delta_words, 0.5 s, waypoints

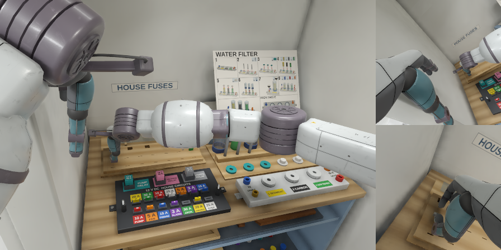R -241 612 754, -16 99 1, -28 -5 96, 8, tips 24 38 133, 26 79 135, 8 55 93. L -191 240 400, -19 96 18, 34 24 -91, 119, tips 22 14 152, 30 -130 154, 6 -130 154. Base. Camera 650, 4 52 85, 100 -7 0

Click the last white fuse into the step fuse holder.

R down 11 close 8t500505500i500491500m501500499 L right 0 B500500500
